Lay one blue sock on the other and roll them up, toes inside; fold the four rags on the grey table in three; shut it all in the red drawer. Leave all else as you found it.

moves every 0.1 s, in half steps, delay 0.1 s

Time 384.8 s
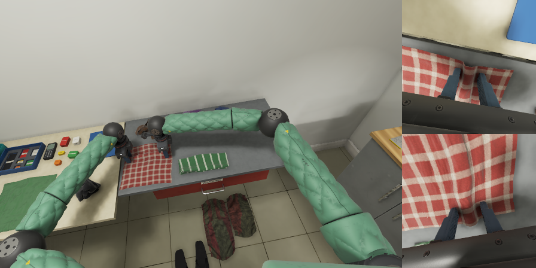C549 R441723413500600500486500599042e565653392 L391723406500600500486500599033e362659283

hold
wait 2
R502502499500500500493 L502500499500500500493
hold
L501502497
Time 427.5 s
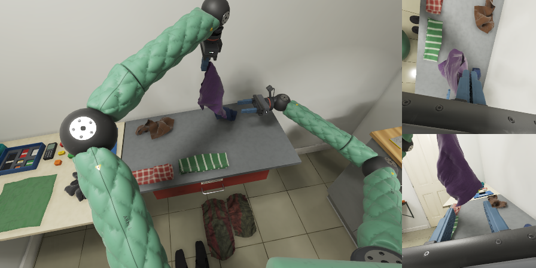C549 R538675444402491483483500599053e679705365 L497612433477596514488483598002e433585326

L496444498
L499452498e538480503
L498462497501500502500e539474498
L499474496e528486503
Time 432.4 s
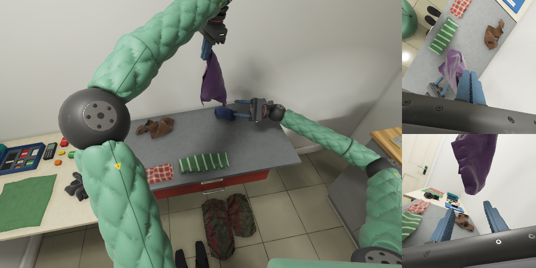C549 R531672439403474498514439578053e682705363 L498599427473596503448483584002e450565315

R492492491520508508500e480534499 L501498490500486500500e522504514
R492492491520508508500 L502496489500486500500e526498509
R492492491522508507500 L502496489500488500500e529498507
R492494491520508508500 L501496490500488500500e527500508
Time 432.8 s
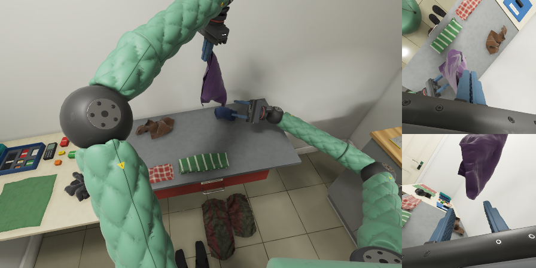C549 R529671438405469499523429566053e679712362 L499599425473596500440483578002e452563314

Le519506514
R498496497503500501500
hold
hold
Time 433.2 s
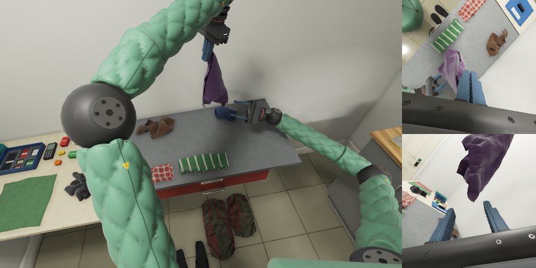C549 R528670437406466499526425560053e677716362 L499599425473596499437483575002e454561313

hold
hold
hold
hold
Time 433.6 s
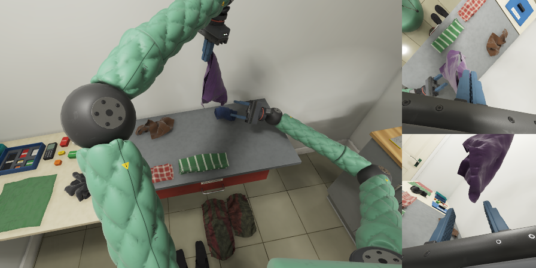C549 R528670437406466499526425560053e677716362 L499599425473596499437483575002e454561313

hold
hold
hold
hold
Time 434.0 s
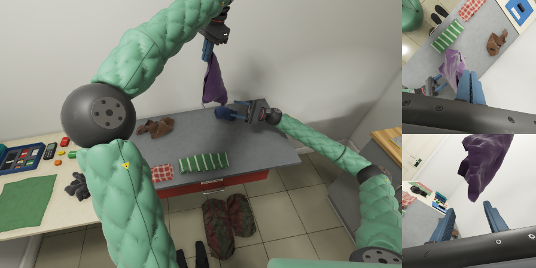C549 R528670437406466499526425560053e677716362 L499599425473596499437483576002e454561313

hold
hold
hold
hold
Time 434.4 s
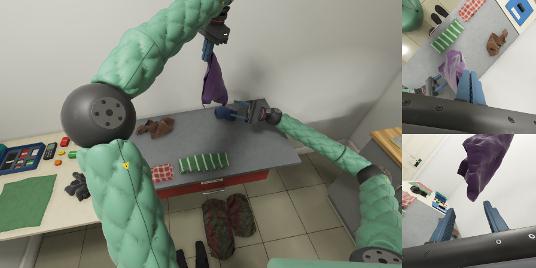C549 R528670437406466499526425560053e677716362 L499599425473596499437483576002e454561313

hold
hold
hold
hold
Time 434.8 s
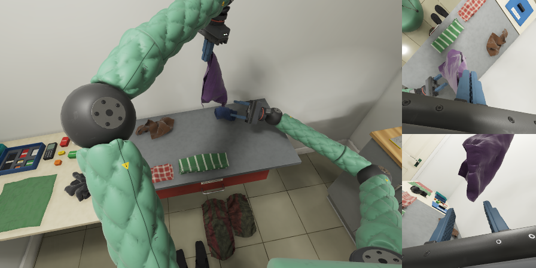C549 R528670437406466499526425560053e677716362 L499599425473596499437483576002e454561313

R487490502
R476482504
R472480504 L497498495502498499500
R474482505
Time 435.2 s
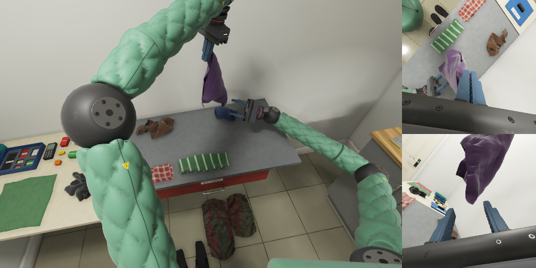C549 R525668438406466499526425561053e674715364 L499599425473596499437483575002e454561313

R474482505
R476482504
R486488500 L499496498
R494492499
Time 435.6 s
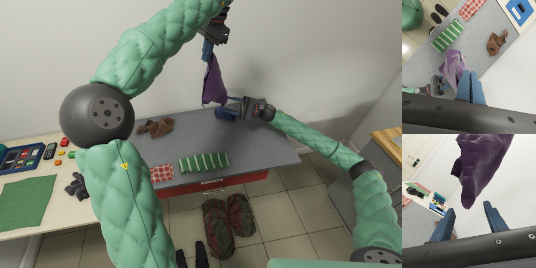C549 R520665440406466499526425561053e670714367 L499599425473596499436483575002e454561313

hold
hold
hold
hold
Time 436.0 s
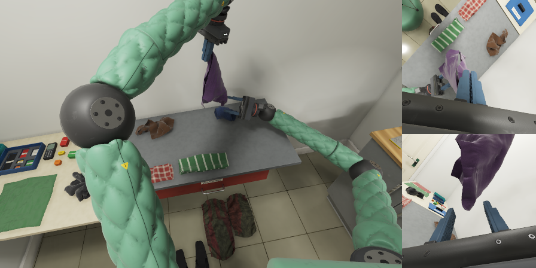C549 R520665440406466499526425560053e670714368 L499599425473596499436483575002e454561313

hold
R492494498
R486490497
R481490496
R481490496
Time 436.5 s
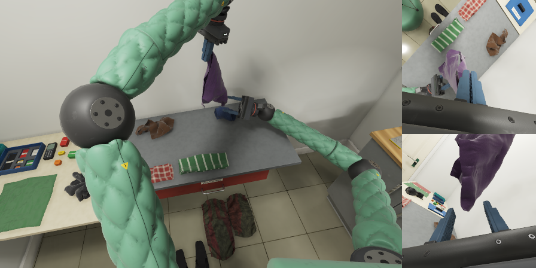C549 R519664440406466499526425560053e669714368 L499599425473596499436483575002e454561313

R481490496
R483490497
R491492497
hold
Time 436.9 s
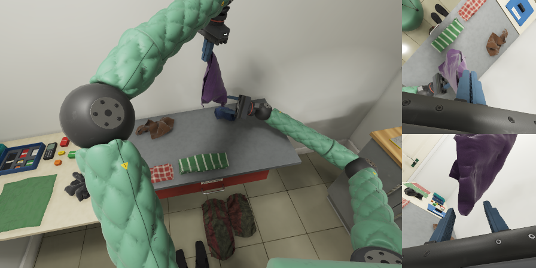C549 R515663440406466499526425560053e666714370 L499599425473596499436483575002e454561313

hold
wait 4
R494494494502500499489
R492492491502500499475
hold
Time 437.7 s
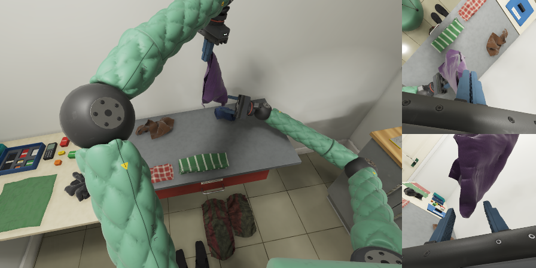C549 R514663440406467499526425560053e666713371 L499599425473596499436483575002e454561313

hold
hold
hold
hold
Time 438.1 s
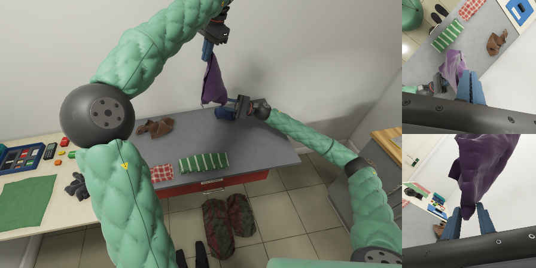C549 R514662439406467499526424560028e665713371 L499599425473596499436483575002e454561313

hold
hold
hold
hold
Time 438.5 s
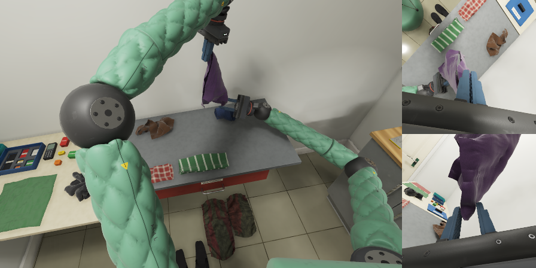C549 R514662439406467499526424560028e665713371 L499599425473596499436483575002e454561313

hold
hold
hold
hold
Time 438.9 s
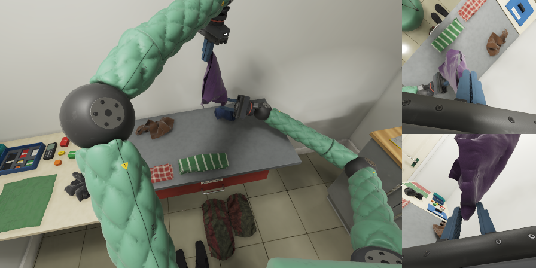C549 R514662439406467499526424560028e665713371 L499599425473596499436483575002e454561313

hold
hold
hold
hold
hold
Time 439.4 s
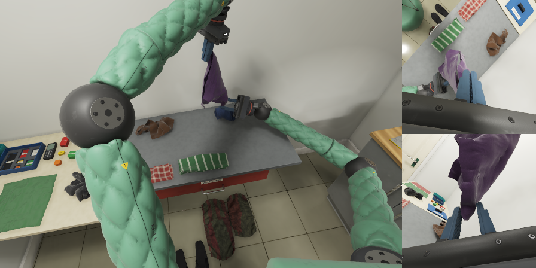C549 R514662439406467499526424560028e665713371 L499599425473596499436483575002e454561313

hold
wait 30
R498496497500500500490
R498496497500500500490
R499498498500500500490
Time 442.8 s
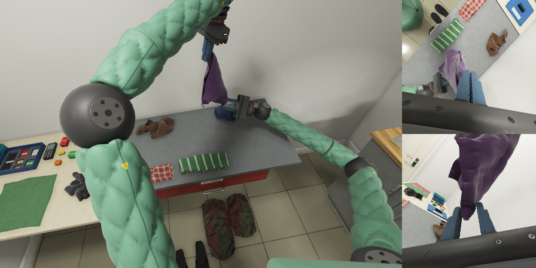C549 R514662439406467499526424560028e665713371 L499599425473596499436483575002e454561313

R499498498500500500490
hold
hold
R498496497500500500494
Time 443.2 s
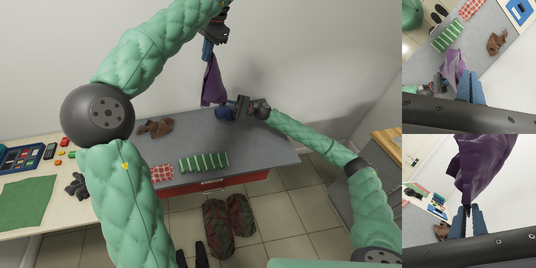C549 R514662439406467499526425560013e665713371 L499599425473596499436483575002e454561313

R498496497500500500494
R501496497500500500495
hold
hold
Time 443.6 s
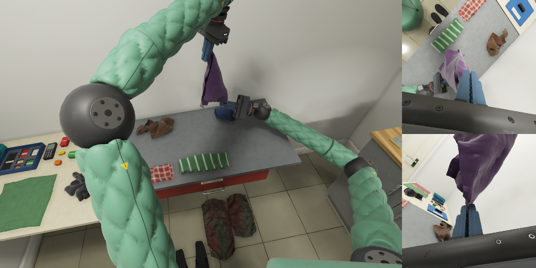C549 R514662439406466499526425560003e665713371 L499599425473596499436483575002e454561313

hold
hold
hold
hold
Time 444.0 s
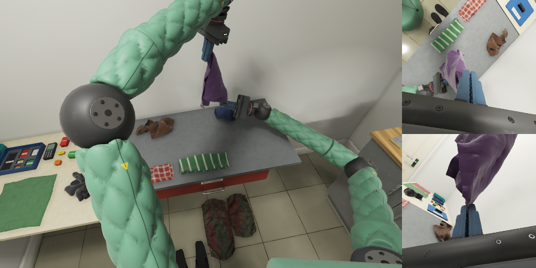C549 R514662439406466499526425560003e665713371 L499599425473596499436483575002e454561313

R498496497
hold
hold
hold
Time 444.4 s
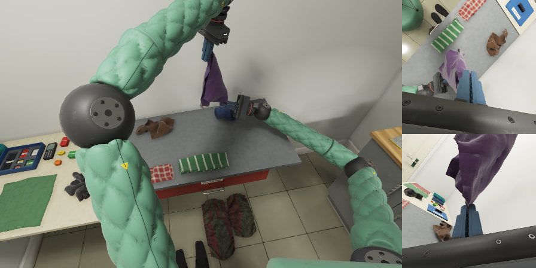C549 R514662439406466499526425560003e665713371 L499599425473596499436483575002e454561313

hold
hold
hold
hold
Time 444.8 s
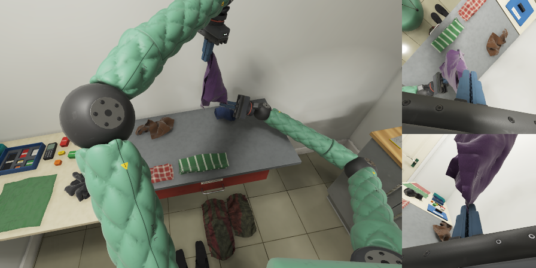C549 R514662439406466499526425560003e665713371 L499599425473596499436483575002e454561313

hold
hold
R513486501497504488500e526452507 L481504493501504494500
R527474504492508477500e559400506 L463512488502508489500
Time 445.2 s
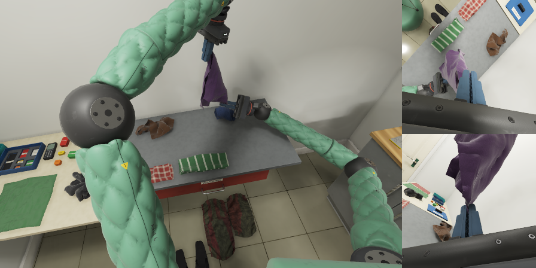C549 R514662439405468500526425561003e665713371 L499599425473596499436483575002e454561313

R532468505489510473500e560384503 L455512487504510485500
R535468506488510472500e554388498 L455512487503510483500
R536472507488510472500e544396494 L459514489503510483500
R536472507488510472500e538398492 L460518491504510485500
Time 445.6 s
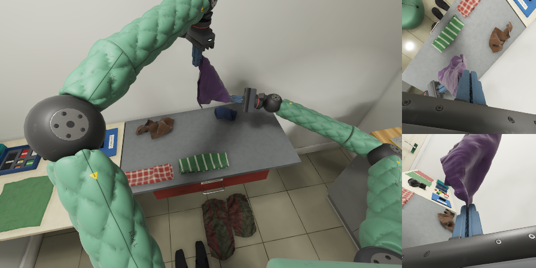C549 R521656441401487509516426565003e679690371 L490603423484599503441488580002e441563309

R529470504488510472500e527400494 L466522492503510486500
R522470500489508473500e517408496 L472526490503508486500
R516472499491508475500e511420498 L474528491503508486500
R517466501489508473500e503422498 L473526489503510486500
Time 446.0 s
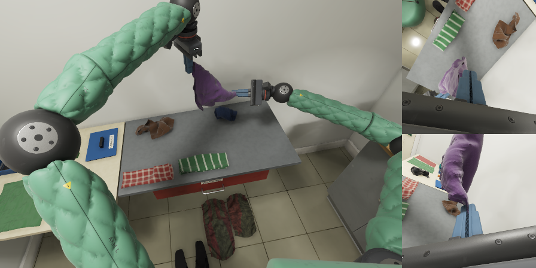C549 R528650442401507516506430571003e687667368 L483608422495600507445492583002e428567306

R516470499488508474500e499434498 L473530489503510486500
R516468499489508476500e496432498 L474528491504508488500
R516470499491510475500e493432497 L476530489504508488500
R519468499489510473500 L475528488503510486500
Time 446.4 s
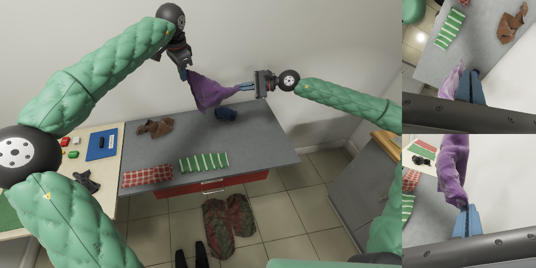C549 R531644443406526520498435576003e689650366 L477616420505599509451495587002e417573303

R518470498488508474500 L473528489503510486500
R516470499489508476500 L476530492503508486500
R507472496491508475500 L484534494503508486500
R497474492491508475500 L493536493503510486500
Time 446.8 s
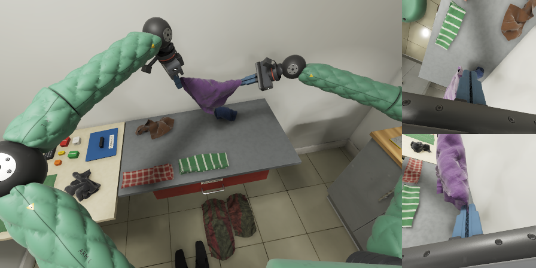C549 R535638443414545524492443581003e688636364 L473623418516598511456497590002e406580300

R493474493491510475500 L494540494503510486500
R493474493491510475500 L494540494503508486500
R493474490488508474500 L495542496503508486500
R493474490489508476500 L495538496504510488500
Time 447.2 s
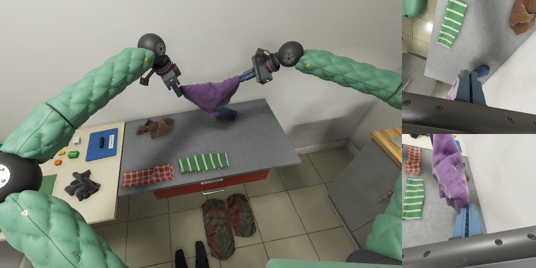C549 R534633442425562525488451586003e683624364 L471632418527596512462499593002e398588299

R494474492491508475500e453446512 L495540496504510488500e478540514
R494472492491508475500 L494538494503510486500
R493472490489510476500 L494538494503510486500
R491474489489510476500 L495540496504508488500
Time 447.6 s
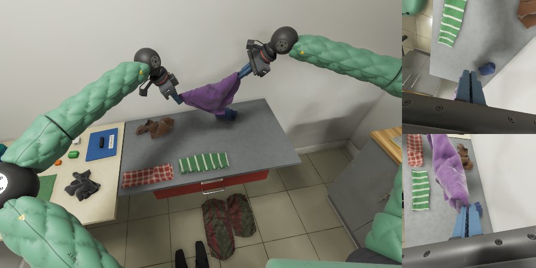C549 R533628441440576524486461591003e675612365 L471641417537592511470500595002e391595299

R483478489490508478500 L504542499502508489500
R477480487491506479500 L514546500502508489500
R475484488491506479500 L519546499502508489500
R474484486493506478500 L518544502502508489500
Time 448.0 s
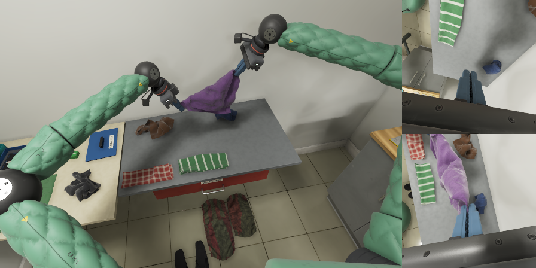C549 R529624439455587520485470594003e664602367 L472652418545589511475501597002e387604300

R473482484491508479500 L518542502504508488500
R473482484491508479500 L520546501504508488500
R474482486491506479500e426464511 L519546499502508489500
R475482488492506481500 L519542499502506489500
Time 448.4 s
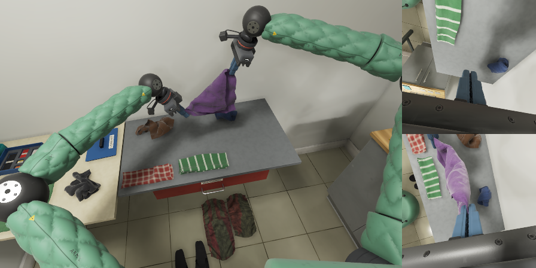C549 R523621436470594516486479597003e652593368 L476662419553584510481501598002e384613303

R484488491495504489500 L512524499503504493500
hold
hold
hold
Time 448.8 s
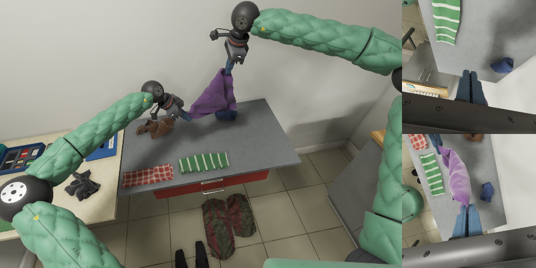C549 R520620435477596514487483598003e644588368 L478667419557582509484500599002e383618304

hold
hold
L500498500
R501498497 L503498501
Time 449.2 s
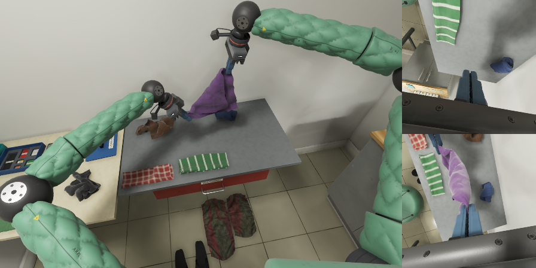C549 R521620435477596514487483598003e644588368 L478667419557582509484500599002e383618304

hold
R503498498
hold
hold
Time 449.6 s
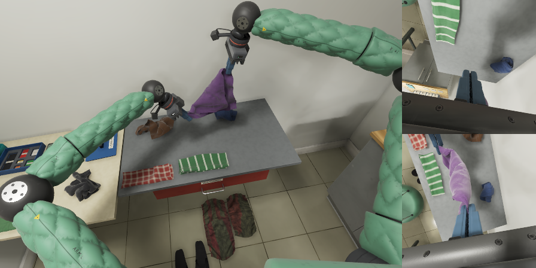C549 R521620435477596514487483598003e644588368 L479667419557582509484500599002e383618305

hold
L499498498500500500516
L498500497500500500533
L495502496
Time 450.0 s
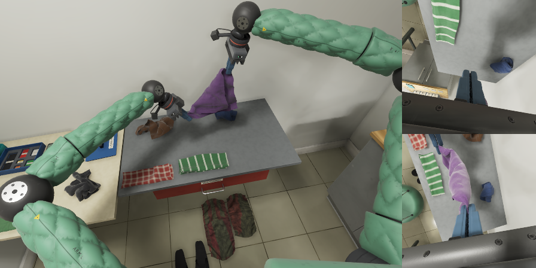C549 R521620435477596514487483598003e644588368 L478667419557582509484500599004e383618305

L495502496503502501524
L497500495512510499500
L497498492521518496503
L494500492526522495500
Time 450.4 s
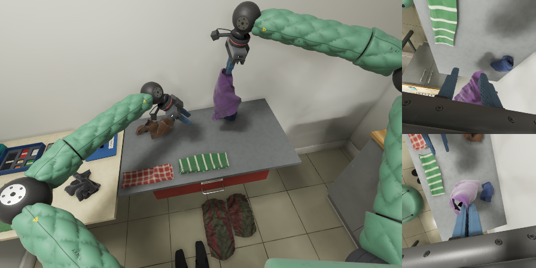C549 R521620435477596514487483598003e644588368 L477668419558581511489494599041e382619304

L493500493528522496504
L494498492528522496500e484534494
L497500492528524496503
L497498492526522495500
